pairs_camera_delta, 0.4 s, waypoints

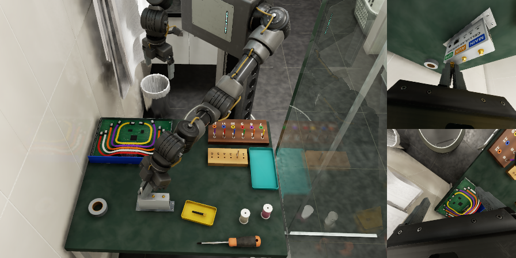R -129 -229 1277, 0 63 77, 75 51 -42, 110. L -166 210 1106, -46 76 47, 53 65 -54, 8. Camera 1077, 0 -63 -77

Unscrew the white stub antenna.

R: position x=+0 y=-1 z=+0 rotation rx=-0.1 ry=+0.0 rz=+0.0 | L: position x=-1 y=-1 z=+0 rotation rx=+0.0 ry=-17.4 rz=-20.7 grip=-8
